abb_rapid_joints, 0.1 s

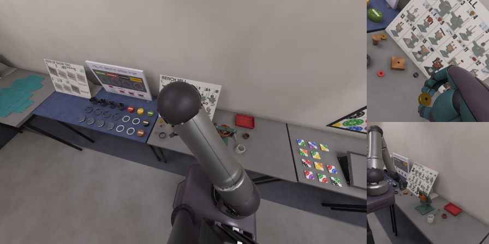R joints -63 47 -20 130 16 -26 20, 368 246 957, 1 0 -100, 96 28 1, 21, tips 15 28 124, 23 64 125, 6 64 125, -10 43 56, -22 42 51. Torso joints 846. Base. Camera 7 174 1716, 50 13 -85, 26 -97 0
MoveAbsJ [-63.0,46.6,-19.6,129.6,16.3,-26.4,20.1], vmax, fine, tool0;
g_MoveTo 20.7;
Set_thumb [14.8,28.3,124.3];
Set_index [23.4,63.7,124.9];
Set_middle [6.3,64.4,125.2];
Set_ring [-10.2,42.8,56.0];
Set_little [-22.1,41.7,50.9];
Set_torso [845.9];
Set_base [0.0,0.0,0.0];

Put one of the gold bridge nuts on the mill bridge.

MoveAbsJ [-49.7,37.4,-19.0,135.5,0.8,-27.0,18.8], vmax, fine, tool0;
g_MoveTo 6.3;
Set_thumb [15.3,35.5,122.3];
Set_index [22.9,60.5,124.0];
Set_middle [6.0,59.9,123.3];
Set_ring [-10.6,42.4,56.4];
Set_little [-21.8,41.7,50.8];
